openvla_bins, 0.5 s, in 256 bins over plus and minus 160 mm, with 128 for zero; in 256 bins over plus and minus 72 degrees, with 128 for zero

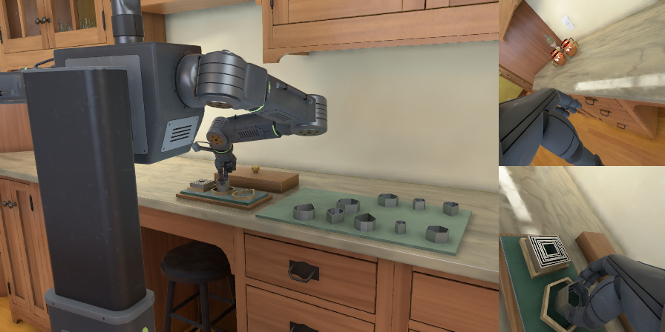R -88 48 1345, 4 97 23, 5 -23 97, 33, tips 12 17 104, 20 63 105, 5 63 105, -9 36 47, -18 35 42. L -642 -78 1352, 4 97 22, 33 20 -92, 81, tips 13 10 103, 18 -89 104, 3 -90 105, -11 -90 102, -24 -88 86. Base. Camera 403, -3 -97 -22

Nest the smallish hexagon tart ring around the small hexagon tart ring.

129 137 130 128 128 128 60 128 128 128 128 128 128 128 128 128 128 128 128 128 128 128 128 128 128 128 128 128 255 128 128 128 128 128 128 128 128 128 128 128 128 128 128 128 128 128 128
